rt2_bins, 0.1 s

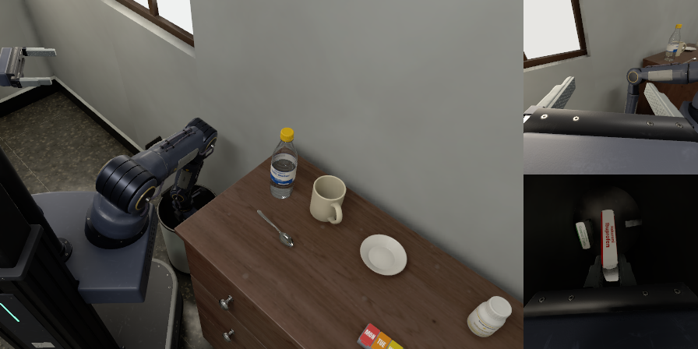R 384 -258 265, 3 -2 -100, -71 -70 -1, 21. L 423 65 979, 16 -98 -9, -98 -15 -12, 110. Camera -583 -483 1655, 66 -4 -75, -3 -100 3

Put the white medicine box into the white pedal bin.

0 129 128 121 128 128 128 217 128 128 122 128 128 128 0
